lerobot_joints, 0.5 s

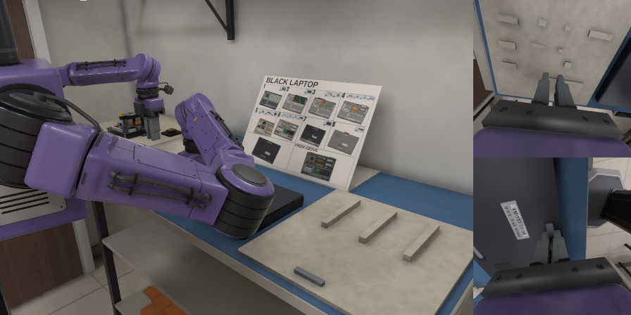R joints 63 20 106 108 22 128 111, 397 16 46, 0 0 -100, -96 -26 0, 11. L joints 82 89 100 125 -52 -114 -91, 392 376 115, 0 0 -100, 26 -97 -1, 16. Torso joints 700. Base. Camera 94 -742 445, 44 83 -35, 87 -48 -4
{"right_j1.pos": 62.6, "right_j2.pos": 20.2, "right_j3.pos": 105.9, "right_j4.pos": 108.2, "right_j5.pos": 21.8, "right_j6.pos": 127.5, "right_j7.pos": 111.0, "right_grip.pos": 11, "left_j1.pos": 82.3, "left_j2.pos": 88.9, "left_j3.pos": 100.3, "left_j4.pos": 125.2, "left_j5.pos": -52.0, "left_j6.pos": -113.6, "left_j7.pos": -91.3, "left_grip.pos": 17, "t1.pos": 699.5, "forward.pos": 0.0, "left.pos": 0.0, "turn_left.pos": 0.0}

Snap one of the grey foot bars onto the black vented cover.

{"right_j1.pos": 60.4, "right_j2.pos": 20.1, "right_j3.pos": 105.0, "right_j4.pos": 106.8, "right_j5.pos": 20.8, "right_j6.pos": 125.0, "right_j7.pos": 111.3, "right_grip.pos": 1, "left_j1.pos": 82.2, "left_j2.pos": 88.5, "left_j3.pos": 100.1, "left_j4.pos": 124.6, "left_j5.pos": -52.1, "left_j6.pos": -113.5, "left_j7.pos": -91.6, "left_grip.pos": 17, "t1.pos": 699.3, "forward.pos": 0.0, "left.pos": 0.1, "turn_left.pos": 0.0}
